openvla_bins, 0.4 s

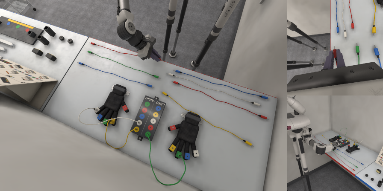R 77 -205 706, 68 36 64, -25 93 -26, 11. Base. Camera 1534, -7 -29 -95

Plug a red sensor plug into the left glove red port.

132 154 92 132 75 105 0 128 128 128
